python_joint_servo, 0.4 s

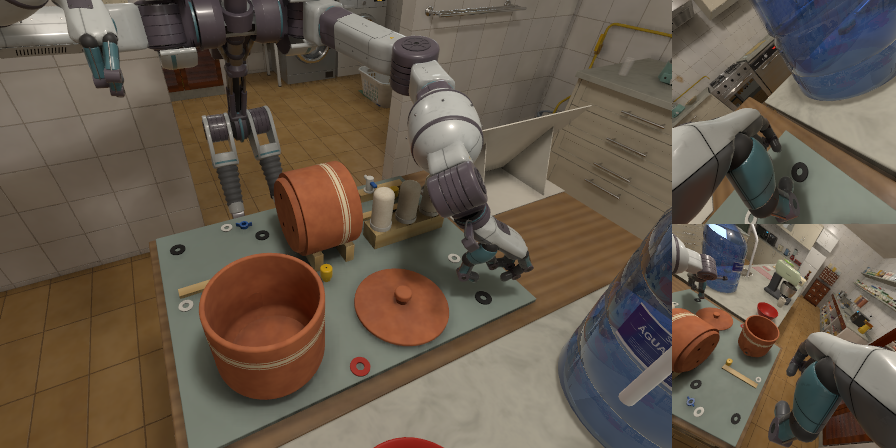R joints 123 80 -66 133 83 -90 51, 535 -335 400, 1 -1 -100, 100 0 1, 29, tips 24 24 133, 25 92 135, 9 54 93. L joints 110 19 -98 47 57 -86 100, 985 257 65, -3 0 -100, -38 -92 1, 28, tips 24 -24 133, 25 -92 135, 9 -54 93. Torso joints 467. Base. Camera 1314 -276 656, -68 35 -64, 44 90 2
right.servo_j([2.151, 1.401, -1.158, 2.317, 1.454, -1.572, 0.897])
right.gripper.move(0.029)
right.move_thumb(0.024, 0.024, 0.133)
right.move_index(0.025, 0.092, 0.135)
right.move_middle(0.009, 0.054, 0.093)
left.servo_j([1.913, 0.327, -1.717, 0.819, 0.995, -1.505, 1.744])
left.gripper.move(0.028)
left.move_thumb(0.024, -0.024, 0.133)
left.move_index(0.025, -0.092, 0.135)
left.move_middle(0.009, -0.054, 0.093)
torso.move(0.467)
base.move(0.000, 0.000, 0.000)

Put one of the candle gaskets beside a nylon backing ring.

right.move_index(0.025, 0.092, 0.134)
right.move_middle(0.008, 0.054, 0.093)
left.servo_j([1.892, 0.325, -1.714, 0.812, 0.974, -1.472, 1.764])
left.gripper.move(0.029)
left.move_thumb(0.024, -0.024, 0.134)
left.move_middle(0.008, -0.054, 0.093)
